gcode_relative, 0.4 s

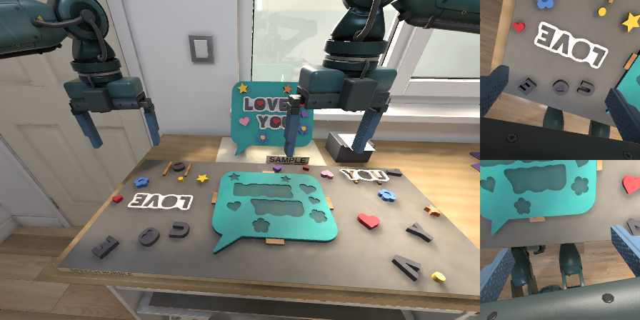R 379 -173 244, 0 0 -100, 0 -100 0, 110. L 493 200 212, 0 0 -100, 0 -100 0, 110. Base. Head -5 35. Camera 118 -8 409, 82 -7 -57, -9 -100 0

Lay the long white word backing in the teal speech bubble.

M100 (base) 28.3 -7.7 0.6
